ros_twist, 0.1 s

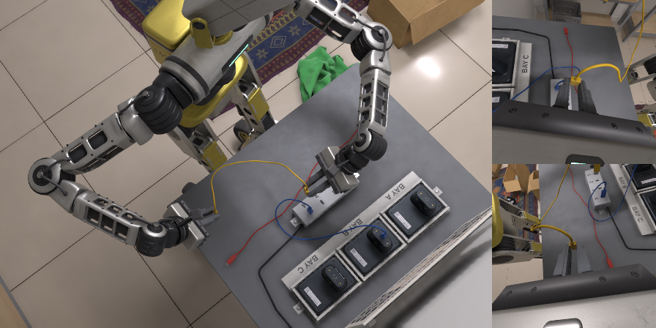R 258 -316 164, 18 69 -70, 97 -24 1, 12. L 414 -106 141, -33 -62 -71, -89 47 0, 16. Base. Camera 570 -478 1446, -24 24 -94, 79 61 -5

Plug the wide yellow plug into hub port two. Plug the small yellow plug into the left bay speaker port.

right_twist: {linear: {x: 0.000, y: 0.000, z: 0.000}, angular: {x: 0.00, y: 0.00, z: 0.00}}
right_gripper: {position: 0.000}
left_twist: {linear: {x: 0.000, y: 0.000, z: 0.000}, angular: {x: 0.00, y: 0.00, z: 0.00}}
left_gripper: {position: 0.000}
cmd_vel: {linear: {x: 0.000, y: 0.000}, angular: {z: 0.00}}
